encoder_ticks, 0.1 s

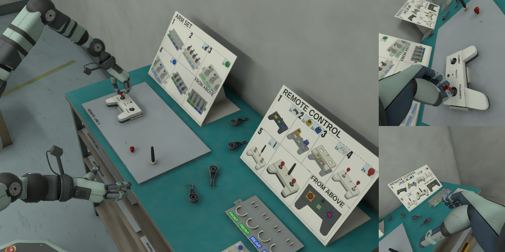R joints 144 58 45 134 28 28 34, 510 -128 263, 41 82 -40, 86 -50 -13, 81, tips 13 -10 103, 18 89 104, 3 90 105, -11 90 102. L joints 141 38 -44 93 -43 -17 -55, 436 501 63, 0 0 -100, -94 33 1, 7, tips 16 -29 104, 20 -49 105, 5 -48 104, -8 -34 48. Torso joints 687. Base. Camera 715 -875 1099, -1 75 -66, 100 1 0
3684,2703,2564,3575,2368,2370,2435,81,13,-10,103,18,89,104,3,90,105,-11,90,102,3650,2486,1542,3111,1557,1858,1417,7,16,-29,104,20,-49,105,5,-48,104,-8,-34,48,687,0,0,2048

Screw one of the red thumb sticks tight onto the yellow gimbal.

3684,2703,2564,3575,2368,2370,2435,81,13,-10,103,18,89,104,3,90,105,-11,90,102,3631,2507,1551,3059,1517,1791,1372,0,14,-51,94,18,-36,100,5,-39,99,-8,-35,47,687,0,0,2048
